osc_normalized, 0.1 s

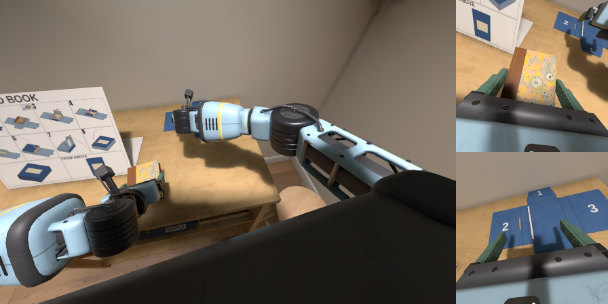R 742 -18 71, 82 -10 -57, -10 -99 2, 110. L 457 166 84, 76 7 -64, 8 -100 -1, 96. Base. Camera 184 -21 507, 58 -17 -79, -28 -96 0

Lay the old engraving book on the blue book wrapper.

[0.021, 0.003, -0.034, 0.000, 0.000, 0.000, -1.00, 0.000, 0.000, 0.000, 0.000, 0.000, 0.000, -0.56, 0.000, 0.000, 0.000]
